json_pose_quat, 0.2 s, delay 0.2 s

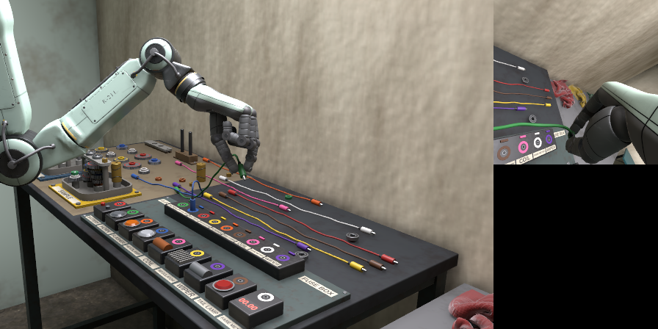R 252 -452 203, -23 -28 -93, 24 -95 22, 0, tips 18 44 149, 21 71 150, 9 54 76, -14 51 68. Base. Camera -654 -830 476, 89 36 -27, 38 -93 2
{"arm": {"position": [0.252, -0.452, 0.203], "rotation": [0.126, 0.977, 0.107, -0.133], "gripper": 0.000, "thumb": [0.018, 0.044, 0.149], "index": [0.021, 0.071, 0.150], "middle": [0.009, 0.054, 0.076], "ring": [-0.014, 0.051, 0.068]}, "base": [0.000, 0.000, 0.000]}

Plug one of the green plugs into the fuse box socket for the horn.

{"arm": {"position": [0.285, -0.391, 0.224], "rotation": [0.105, 0.994, 0.000, -0.030], "thumb": [0.019, 0.054, 0.146], "index": [0.024, 0.060, 0.146], "middle": [0.009, 0.053, 0.077], "ring": [-0.014, 0.051, 0.067]}}
